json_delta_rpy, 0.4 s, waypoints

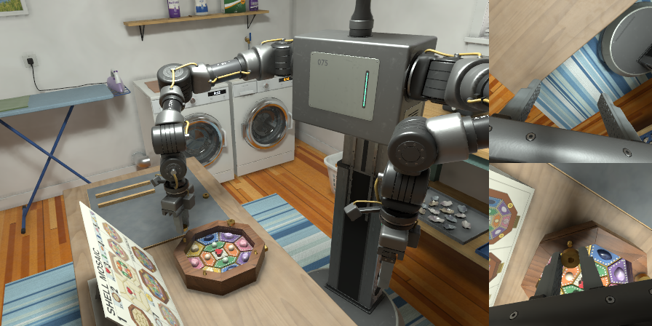R 566 -239 114, 0 0 -100, -91 -42 0, 24. L 430 318 214, 1 -3 -100, -93 -36 0, 80. Base. Camera 1020 530 763, -61 -65 -46, -71 70 -5

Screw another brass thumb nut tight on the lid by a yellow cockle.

{"right": {"position": {"x": 1.6, "y": -0.7, "z": -24.0}, "rotation": {"roll": 0.0, "pitch": 0.1, "yaw": 7.5}, "grip": 0.00}, "left": {"position": {"x": 0.2, "y": 0.0, "z": -0.1}, "rotation": {"roll": -0.4, "pitch": 0.0, "yaw": 0.0}}}
